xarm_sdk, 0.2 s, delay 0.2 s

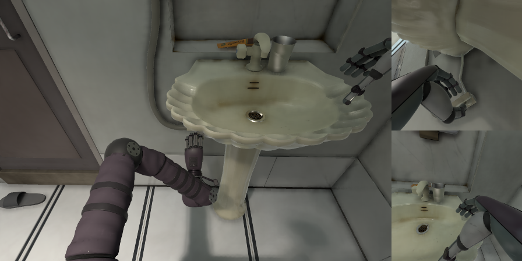R 478 -342 989, 27 41 -87, 92 -38 10, 110, tips 15 -21 138, 21 104 141, 4 105 140, -12 105 136, -28 108 120. L 698 1 550, 98 1 -19, -19 0 -98, 27, tips 15 -23 139, 21 -64 140, 4 -65 140, -12 -65 136, -28 -68 121. Camera 54 0 1241, 72 1 -70, 2 -100 0
right.set_servo_cartesian([478.2, -342.4, 988.7, 173.4, -28.5, 70.6])
right.set_gripper_position(821)
right.move_thumb(15.2, -20.8, 138.5)
right.move_index(21.0, 104.4, 140.7)
right.move_middle(4.0, 104.6, 140.5)
right.move_ring(-12.4, 105.2, 135.8)
right.move_little(-28.0, 107.6, 120.0)
left.set_servo_cartesian([697.7, 1.2, 550.2, -101.0, 0.1, -89.5])
left.set_gripper_position(200)
left.move_thumb(15.4, -22.8, 138.6)
left.move_index(20.8, -64.3, 139.9)
left.move_middle(4.3, -65.1, 139.8)
left.move_ring(-12.3, -65.3, 135.9)
left.move_little(-27.7, -68.4, 120.8)

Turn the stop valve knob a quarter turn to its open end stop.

right.set_servo_cartesian([478.3, -342.3, 988.6, 173.5, -28.5, 70.6])
right.set_gripper_position(822)
right.move_thumb(15.2, -20.7, 138.5)
right.move_index(21.0, 104.1, 140.7)
right.move_middle(4.0, 104.4, 140.5)
right.move_ring(-12.5, 105.4, 135.9)
right.move_little(-28.0, 108.5, 119.9)
left.set_servo_cartesian([715.9, 0.8, 547.2, -101.0, 0.2, -90.0])
left.set_gripper_position(224)
left.move_thumb(15.4, -19.6, 139.6)
left.move_index(20.8, -64.8, 140.8)
left.move_middle(4.3, -64.7, 140.8)
left.move_ring(-12.4, -65.8, 135.9)
